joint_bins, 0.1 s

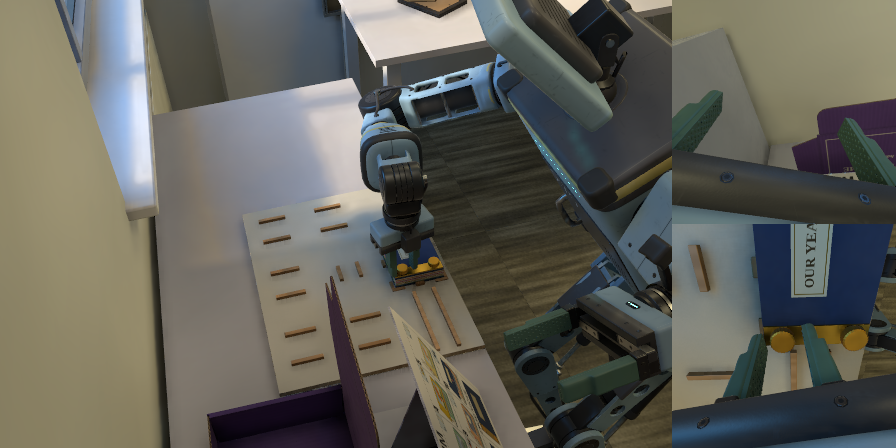R joints 96 30 -75 119 -107 102 164, 408 -96 839, 0 -1 -100, -98 -19 0, 34. L joints 49 64 42 136 -120 82 1, 430 464 1247, 99 7 -8, 3 -90 -44, 110. Torso joints 374. Base. Camera 693 872 1855, -12 -74 -66, -97 23 -8

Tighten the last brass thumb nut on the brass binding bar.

128 128 128 128 128 128 128 79 128 128 128 128 128 128 128 255 128 128 128 128
